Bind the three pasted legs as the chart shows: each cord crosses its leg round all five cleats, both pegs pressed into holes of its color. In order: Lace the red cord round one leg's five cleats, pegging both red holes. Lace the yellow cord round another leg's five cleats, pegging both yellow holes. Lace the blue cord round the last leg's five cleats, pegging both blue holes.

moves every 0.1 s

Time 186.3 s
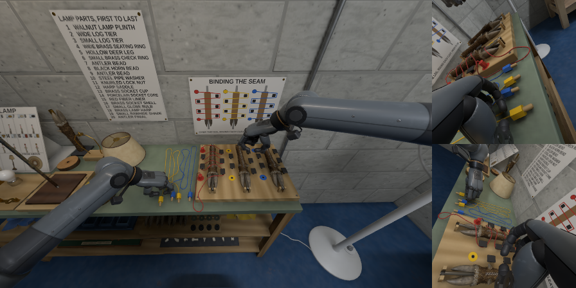C540 R535587344500600500410500544004t517532608i525560609m506544575r487540567e616523270 L445631328499600505409501459004t517468608i525439609m506456575r487460567e386591237 E500540

L500508500
L500505499
L500504499
hold
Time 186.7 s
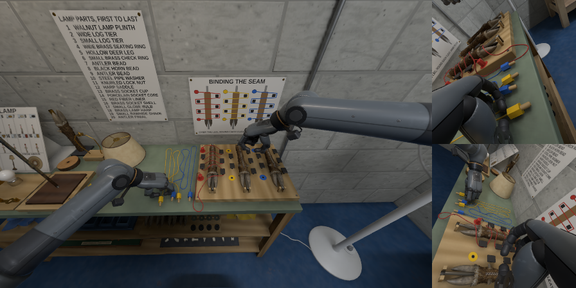C540 R535587344500600500410500544004t517532608i525560609m506544575r487540567e616523270 L445632328499600505409501459003t517468607i525439608m506456575r487460567e387592237 E500540

hold
L500502500t500498501i500502501
L500501500t500496501i500504501
R500500500 L500501500500501500500i500504500
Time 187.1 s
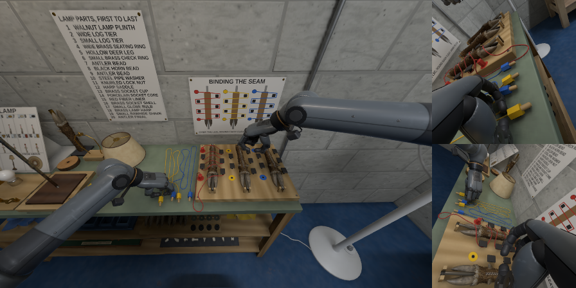C540 R535587344500600500410500544004t517532608i525560609m506544575r487540567e616523270 L445632328499600505409501459000t517465608i525442609m506456575r487460567e387592237 E500540

Lt500497500i500505500
L499501499t500497500i500505500
Li500505500
Lt500497500i500505500
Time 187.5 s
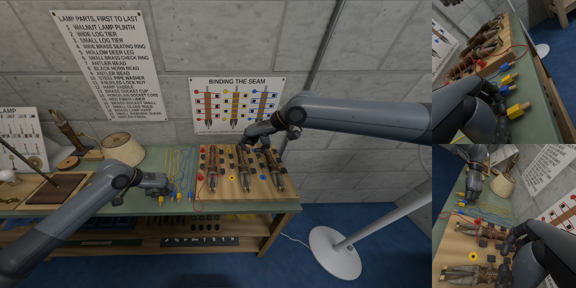C540 R535587344500600500410500544004t517532608i525560609m506544575r487540567e616523270 L445632328499600505408501460000t517462607i524447609m506456575r487460567e387592237 E500540

Lt500497500i500505499
Lt500496500i500505499
Lt500496500i500505499
L499500500t500496500
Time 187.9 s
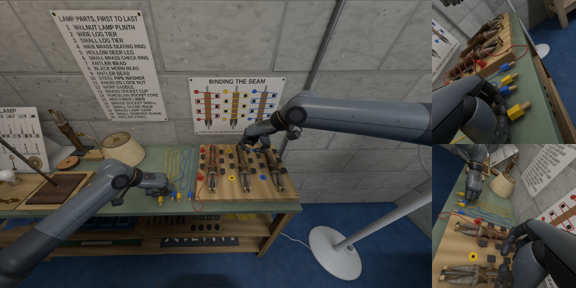C540 R535587344500600500410500544004t517532608i525560609m506544575r487540567e616523270 L445632328499600505408501460000t517460608i524450610m506456575r487460567e387592237 E500540

L499498500t500500499i500501499
L500494500t501497498i500504497m500500499r500500498
L500488500m500500497r500500497
L500481500
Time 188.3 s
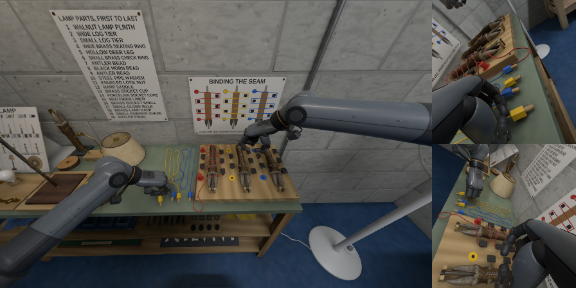C540 R535587344500600500410500544004t517532608i525560609m506544575r487540567e616523270 L445628328499600505408501460000t517461608i524450609m506456573r487460565e386591237 E500540

L500474500500499500500m500500497r500500497
L500464500503497500500m500500497e496494500
L499456500506495501500r500499498e496493498
L498452501508495501500
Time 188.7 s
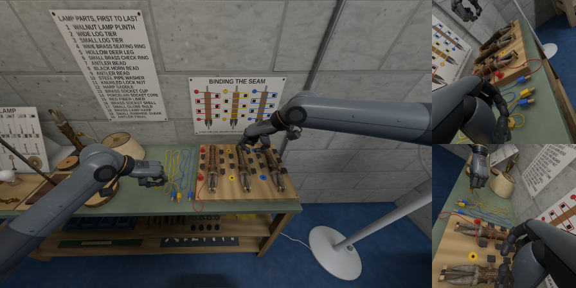C540 R535587344500600500410500544004t517532608i525560609m506544575r487540567e616523270 L444612328498599512411503455000t517461608i524450609m506456569r487459562e384588237 E500540

L496451503508495501500
L493452507508494501500r500500499
L489452512508494502500
L486453515508494502500
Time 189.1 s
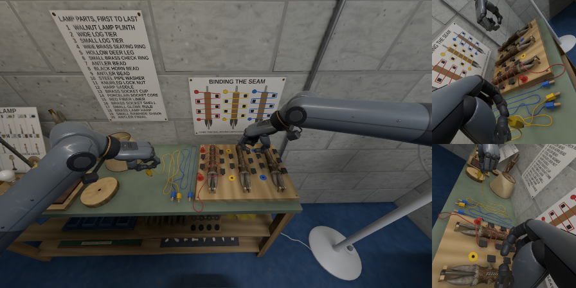C540 R535587344500600500410500544004t517532608i525560609m506544575r487540567e616523270 L441590332494597523415507448000t517461608i524450609m506456569r487459561e382583240 E500540

L484454517508494501500
L483455517508494501500
L482454517509494502500
L482454517509494501500
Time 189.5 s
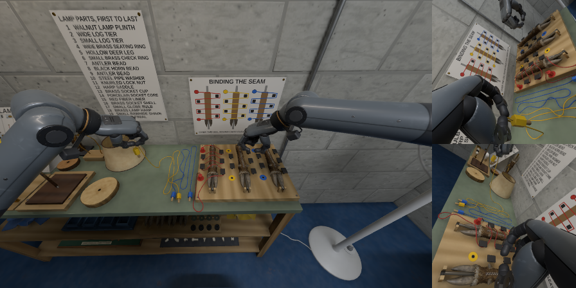C540 R535587344500600500410500544004t517532608i525560609m506544575r487540567e616523270 L433570340490593535419513442000t517461608i524450609m506456569r487459561e380577245 E500540

L482454517508494501500
L483455517508494502500
L483455518509494502500
L483455518509494501500
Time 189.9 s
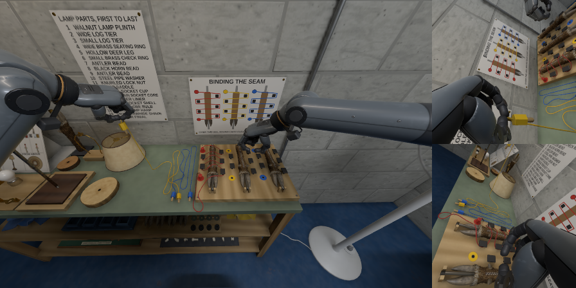C540 R535587344500600500410500544004t517532608i525560609m506544575r487540567e616523270 L425550348484588545425519437000t517461608i524450609m506456569r487459561e379569252 E500540

R497500499 L483454517509494501500
R489503497 L482454517509494502500
R479506495500499500500 L482454517509494502500
R467510492501499500500 L482454517509494501500
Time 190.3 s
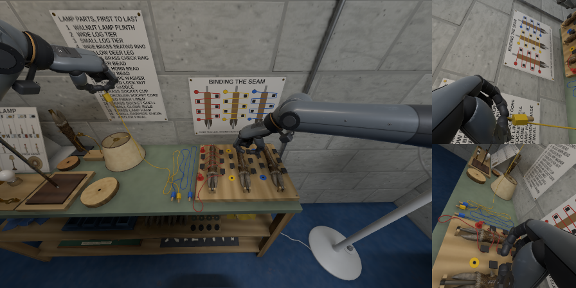C540 R528589342500600500410500543004t517532608i525560609m506544575r487540567e614523272 L417530355478582554430525433000t517461608i524450609m506456569r487459561e379559257 E500540

R458512490501499500500 L482455517509494501500
R454512488501498500500e481498523 L482455517509494501500
R454512488 L482454516509494501500
R455513488502499500500 L479454513509493502500
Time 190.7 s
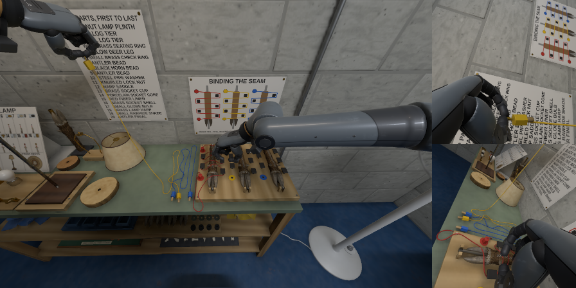C540 R508594337500600501409500541004t517532608i525560609m506544575r487540567e607523282 L409509362472574561436533431000t517461608i524450609m506456569r487459561e381548263 E500540

R455513489502499500500 L476455509509493502500
R455513489501498500500 L472459502510493502500
R455513488501498500500e471507525 L467462495510493502500
R454513488e468508524 L464464491509493503500
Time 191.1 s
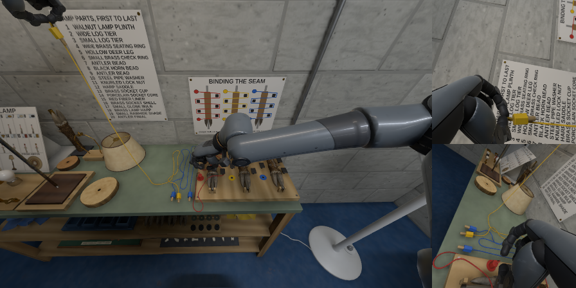C540 R489600332501600502408500538004t517532608i525560609m506544575r487540567e595525293 L395492362463565567442540429000t517461608i524450609m506456569r487459561e382541264 E500540

R455514489502499501500e468511522 L463465487509492503500
R458517492502498501500 L464467485509492502500
R462520495 L464467484509493502500
R468524497501499500500 L465467482508493503500
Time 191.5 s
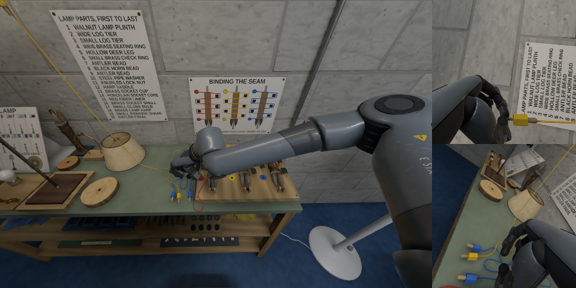C540 R471608328501600504407499537004t517532608i525560609m506544575r487540567e580531302 L379477356454555570449547429000t517461608i524450609m506456569r487459561e381537261 E500540

R473526499 L465468480508492503500
R481527500501499500500 L466468478508492503500
R488525500 L468470478507493502500
R494519500501500501500 L474476482506494502500
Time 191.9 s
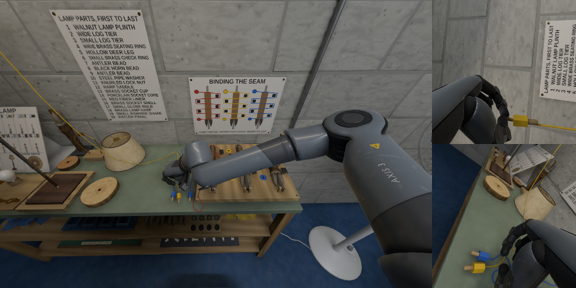C540 R463619328501600505406499535004t517532608i525560609m506544575r487540567e571541306 L364464347444546570455554429000t517461608i524450609m506456569r487459561e381533257 E500540

R498513500 L482483487505496502500
R500506501 L491491494
L498497498
L501500500500499500500
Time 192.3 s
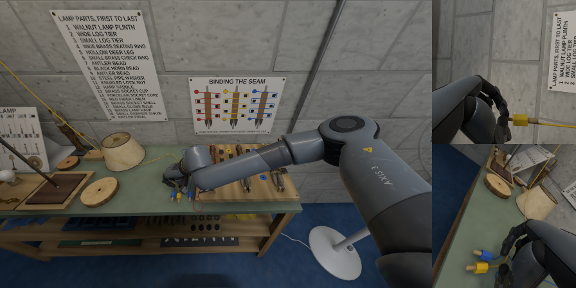C540 R463621328500600505407498536004t517532608i525560609m506544575r487540567e571544306 L361460344442543570455555429000t517461608i524450609m506456569r487459561e380532256 E500540

R500500500 L500500499
hold
hold
hold
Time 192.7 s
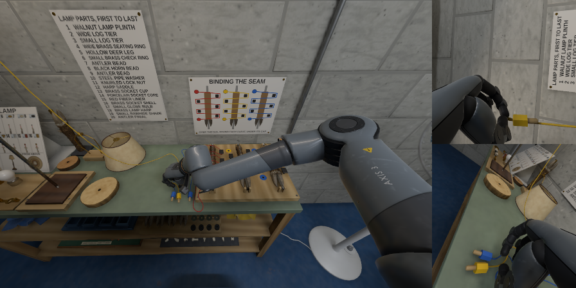C540 R463621328500600505407498536004t517532608i525560609m506544575r487540567e571544306 L361460344442543569456555429000t517461608i524450609m506456569r487459561e380532256 E500540

hold
hold
hold
hold
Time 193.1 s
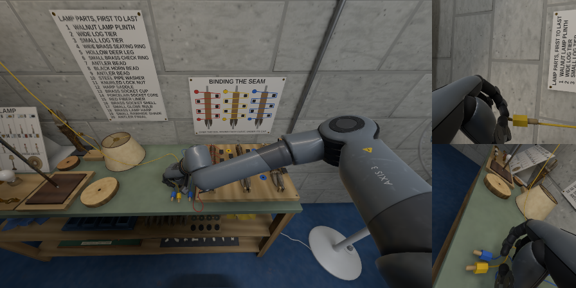C540 R463621328500600505407498536004t517532608i525560609m506544575r487540567e571544306 L361460344442543569456555429000t517461608i524450609m506456569r487459561e380532256 E500540

hold
hold
hold
hold
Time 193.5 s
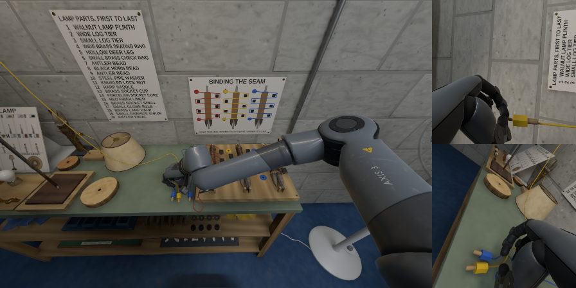C540 R463621328500600505407498536004t517532608i525560609m506544575r487540567e571544306 L361460344442543569456555429000t517461608i524450609m506456569r487459561e380532256 E500540

hold
hold
hold
hold
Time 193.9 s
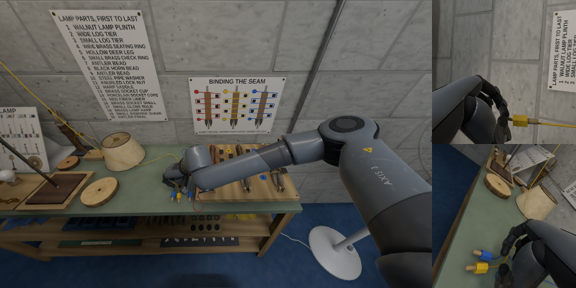C540 R463621328500600505407498536004t517532608i525560609m506544575r487540567e571544306 L361460344442543569456555429000t517461608i524450609m506456569r487459561e380532256 E500540

hold
hold
hold
R500501498500496500500i500501500
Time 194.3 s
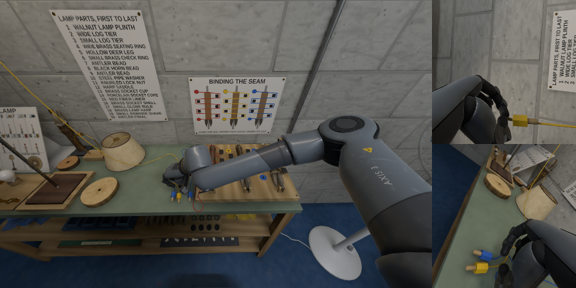C540 R463621328500600505406498535004t517532608i525560609m506544575r487540567e571544306 L361460344442543569456555429000t517461608i524450609m506456569r487459561e380532256 E500540

R500502496500492500500
R501503494500488500500e496489500
R501504491500485500500e494485500
R501505490500484500500
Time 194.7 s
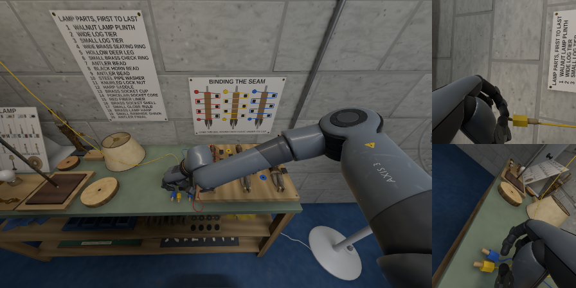C540 R463623325499600505401498516004t517532607i525561609m506544575r487540567e569540306 L361461344442543569456555429000t517461608i524450609m506456569r487459561e380532256 E500540

R501505490499483499500
R501505490499483499500
R501505490500484500500
R502505490500484500500
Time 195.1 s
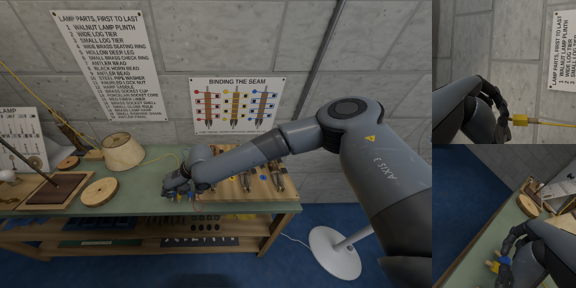C540 R464626321498600505400498492004t517532607i525561609m506544575r487540567e566534306 L361461344442543569456555429000t517461608i524450609m506456569r487459561e380532256 E500540

R502506491500484500500e499507501
R501510492500487500500e498513502
R500514494500491500500e499516502
R500514497e497514502
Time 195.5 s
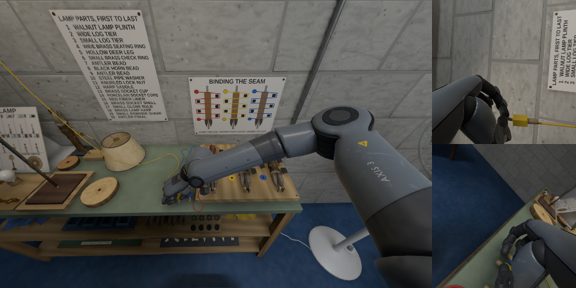C540 R464629318497600505403498476004t517532607i525561609m506544575r487540567e565539307 L361460344442543569456555429000t517461608i524450609m506456569r487459561e380532256 E500540

R500511499e498508501
R501507500500500500500e497505501
R501505500e499502500
Re500501500
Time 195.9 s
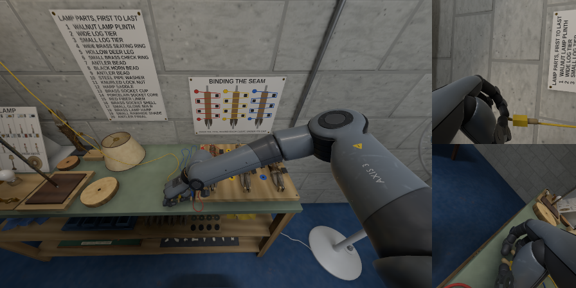C540 R464632318497600505403498475004t517532607i525561609m506544575r487540567e564541307 L361460344442542569456555429000t517461608i524450609m506456569r487459561e380531256 E500540

hold
hold
hold
hold
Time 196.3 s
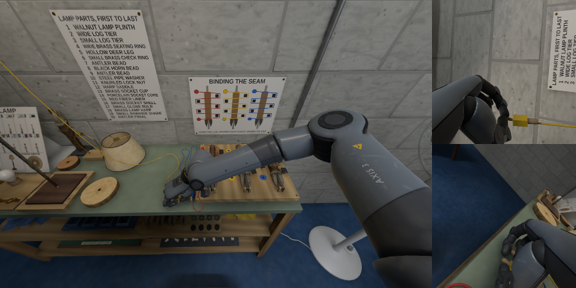C540 R464633318497600505403498475004t517532607i525561609m506544575r487540567e565541307 L361460344442543569456555429000t517461608i524450609m506456569r487459561e380532256 E500540

Rt500499500
hold
Rt500503500i500497500
Rt500505500i500495500
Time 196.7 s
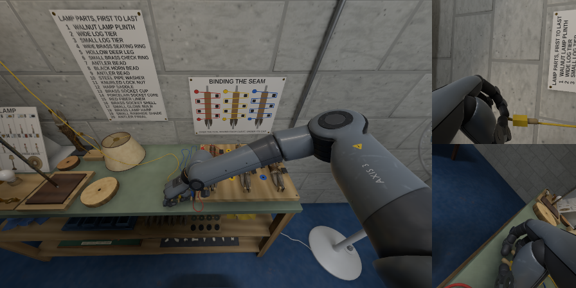C540 R464633318497600505403498475002t517533607i525560609m506544575r487540567e565541307 L361460344442543569456555429000t517461608i524450609m506456569r487459561e380532256 E500540

hold
Rt500503500i500495500
Rt500499500i500499500
Rt500500499i500499499m500500498r500500498 L501500501
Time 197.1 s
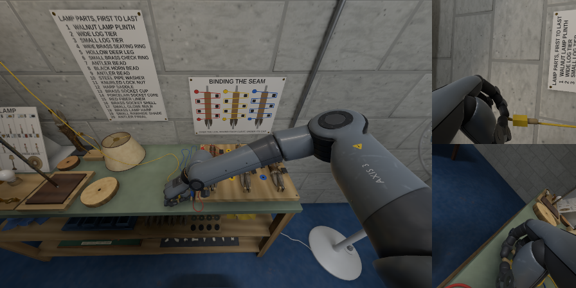C540 R464633318497600505403498475000t517535607i525556609m506544575r487540567e565541307 L361460344442543569456555429000t517461608i524450609m506456569r487459561e380532256 E500540

R501501501m500500497r500500497
R502500501500502499500t501502499i500498499
R504498501500505500500m500500497r500500497
R507498501500509500500m500500497
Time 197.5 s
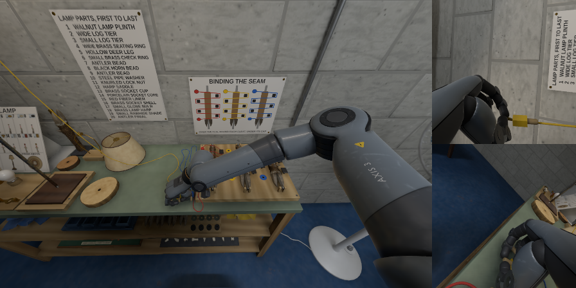C540 R465633318497600505402498480000t517535607i525556608m506544572r487540563e565540307 L361460344442543569456555429000t517461608i524450609m506456569r487459561e380531256 E500540

R508498501500510500500t500502500m500500497r500501498
R507499501500508500500e502487498 L500499499
R505500500500506501500e501494499
Rr500500499
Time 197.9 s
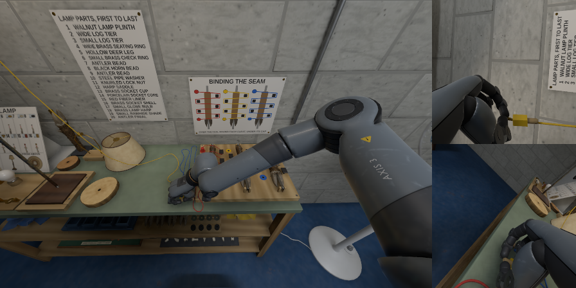C540 R468632318498600505400498491000t517536607i525556608m506544569r487541562e566535306 L361460344442543569456555429000t517461608i524450609m506456569r487459561e380531256 E500540

hold
hold
hold
hold
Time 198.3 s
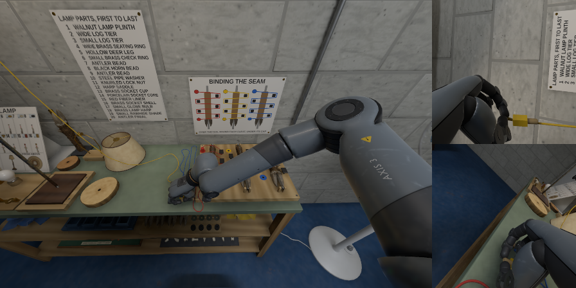C540 R468633318498600505400498491000t517536607i525556608m506544569r487541561e566535306 L361460344442543569456555429000t517461608i524450609m506456569r487459561e380531256 E500540

hold
hold
Rt500501500i500499500
Rt500499500i500501500
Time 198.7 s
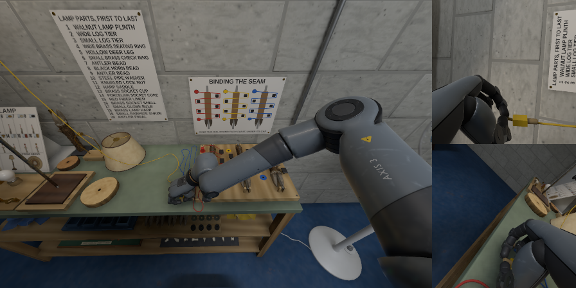C540 R468633318498600505400498491000t517536607i525556609m506544569r487541561e566535306 L361460344442543569456555429000t517461608i524450609m506456569r487459561e380531256 E500540

Rt500498500i500502500
Rt500497500i500502500
Rt500497500i500503500
Rt500498500i500503500m500500501r500500501
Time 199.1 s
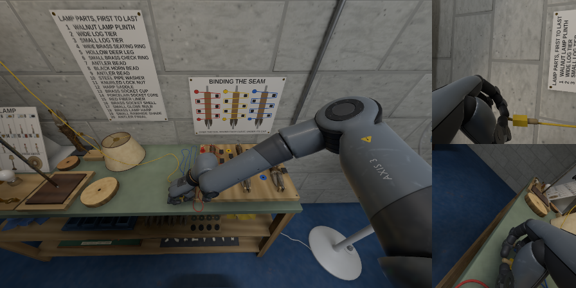C540 R468633318498600505400498491002t517533607i525559609m506544569r487541561e566535306 L361460344442543569456555429000t517461608i524450609m506456569r487459561e380531256 E500540

Rm500500503r500499503
R501499499
Rm500500503r500500503
R500499500m500500502r500500502
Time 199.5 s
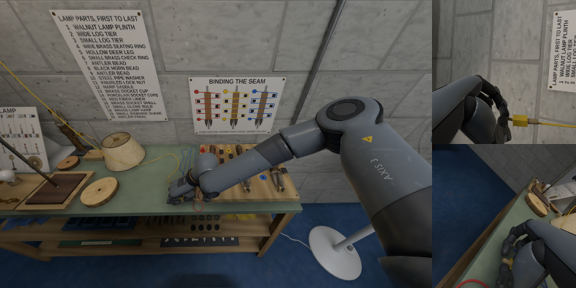C540 R468632318498600505400498491004t517532607i525560609m506544573r487540564e566534306 L361460344442543569456555429000t517461608i524450609m506456569r487459561e380531256 E500540

R500496500m500500502r500500502
R500492500
R500487501m500500501r500500501
R500485503500499499500m500500501r500500501 L500500499
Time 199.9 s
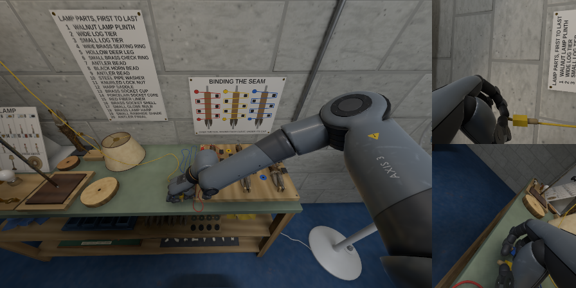C540 R468629318498600505400498491004t517532607i525560609m506544574r487540566e567532305 L361460344442543569456555429000t517461608i524450609m506456569r487459561e380531256 E500540

R499485509500496499500
R498487514500494500500
R498489516499493500500
R499491517499493500500
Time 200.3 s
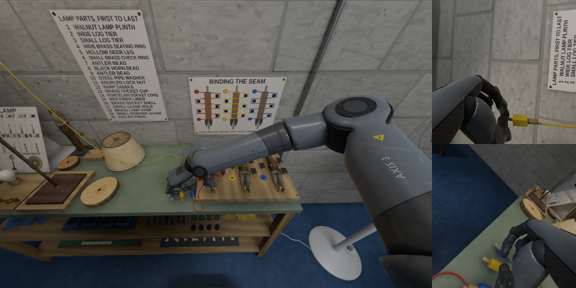C540 R467623325498600505402498482004t517532607i525560609m506544575r487540567e568534306 L361460344442543569456555429000t517461608i524450609m506456569r487459561e380532256 E500540

R499493514500494500500
R499495510500496500500
R499497505500498500500
hold
